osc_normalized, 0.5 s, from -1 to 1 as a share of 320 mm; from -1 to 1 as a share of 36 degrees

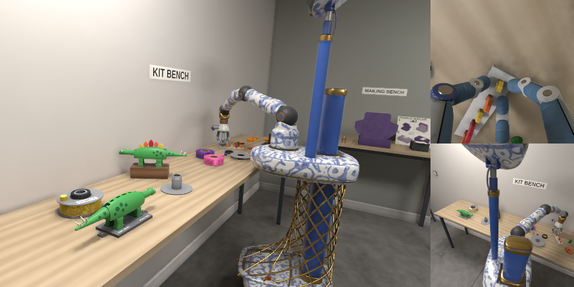R 474 -457 37, -1 0 -100, 20 -98 0, 24, tips 0 -27 147, 14 8 147, -15 9 147. Base. Camera 136 1471 434, 20 -96 -20, -98 -21 6

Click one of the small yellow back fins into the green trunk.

[0.000, 0.000, -0.009, 0.000, 0.000, 0.000, 0.80, 0.000, 0.017, 0.000, -0.016, -0.009, 0.000, 0.016, -0.010, 0.000, 0.000, 0.000, 0.000]
